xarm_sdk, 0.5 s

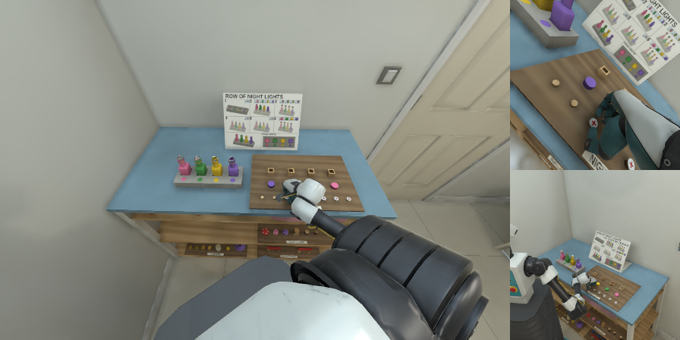R 332 -385 12, 0 0 -100, 95 -31 0, 12, tips 18 27 106, 17 66 107, 6 44 74, -10 40 66, -22 39 60. Base. Head -32 49. Camera 56 -46 680, 56 -34 -76, -52 -85 0
arm.set_servo_cartesian([331.6, -385.0, 12.4, -180.0, -0.2, 72.1])
arm.set_gripper_position(110)
arm.move_thumb(17.7, 27.5, 106.3)
arm.move_index(17.4, 65.9, 107.4)
arm.move_middle(6.5, 43.9, 73.9)
arm.move_ring(-9.8, 40.4, 65.8)
arm.move_little(-21.5, 38.7, 59.9)
base.move(0.0, 0.0, 0.0)
head.move(-31.5, 48.9)

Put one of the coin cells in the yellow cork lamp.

arm.set_servo_cartesian([331.4, -384.9, 12.4, -180.0, -0.2, 72.1])
arm.set_gripper_position(44)
arm.move_thumb(17.7, 31.0, 105.9)
arm.move_index(18.2, 59.7, 107.5)
arm.move_middle(6.5, 44.1, 73.2)
arm.move_ring(-9.8, 40.2, 65.4)
arm.move_little(-21.3, 38.7, 59.3)
